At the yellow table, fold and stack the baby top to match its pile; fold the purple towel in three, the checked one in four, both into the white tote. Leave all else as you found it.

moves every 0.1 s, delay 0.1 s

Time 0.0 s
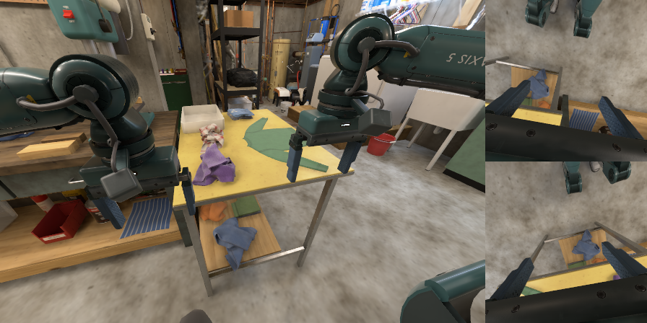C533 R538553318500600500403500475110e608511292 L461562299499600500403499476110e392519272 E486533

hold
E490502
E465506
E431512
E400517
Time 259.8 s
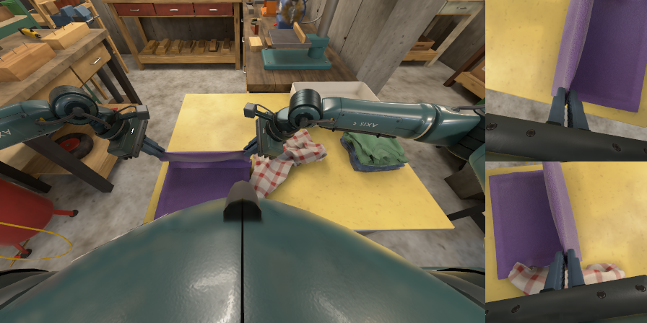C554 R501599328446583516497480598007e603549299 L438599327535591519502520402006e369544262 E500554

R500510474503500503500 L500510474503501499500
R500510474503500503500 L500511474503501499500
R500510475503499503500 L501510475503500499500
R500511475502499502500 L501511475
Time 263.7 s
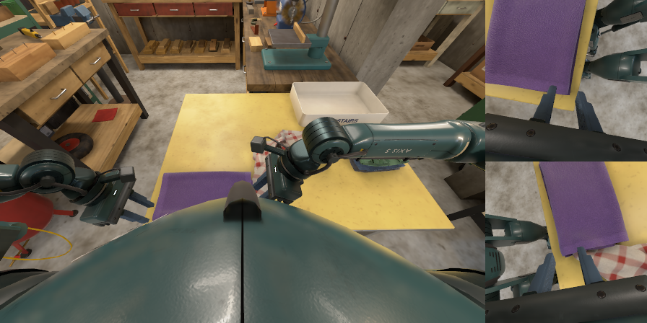C554 R507597294453588493502509600037e609549294 L436610287535594497502496400032e365537239 E500554

R516484517502515493500e505482499 L495479512497500505500
R517485517503515493503e503482499 L496480513497500505500
R518486516503514493500e506486497 L497483513498499504500
R519487516502515494500e504488496 L499486513499497503500
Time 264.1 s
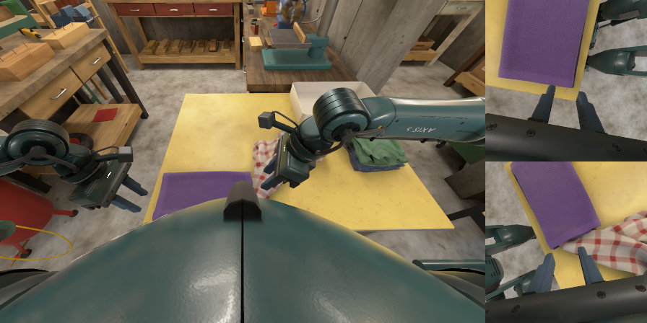C554 R515589303464593506526504597040e611540293 L434600293527596492502491400035e365539245 E500554

R520489516502515494500e504488496 L501489514501496501500
R521490515503515493503e504489497 L502490515503495499503
R520491514503514493500e503489497 L503490516504494499500
R520492514503515493500 L504490517504494499500
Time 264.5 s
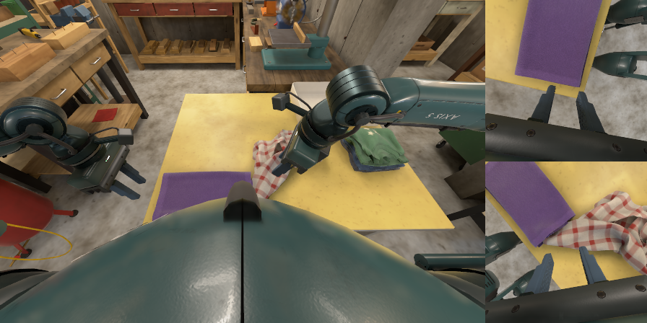C554 R524584309476596517547497588043e612535292 L435595299526596496509494401038e366540249 E500554

R519495514502515493500 L505491517503494499500
R518496514502514494500 L505491517503494499500
R516497514503514497500 L506491518504494499500
R515497515505514500500 L507491519504493499503
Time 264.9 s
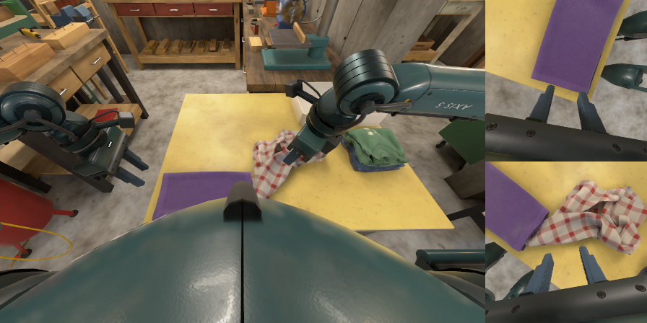C554 R531582315488597523563490577043e613533291 L436591305528596502517498401038e366540252 E500554

R514498515506515503500 L509491519504493498500e504498514
R512499514506515505500 L509492519504494498500e504499513
R512498514506514505500 L510493520503494499500e505502517
R512498514506513505500 L511493521503494499500
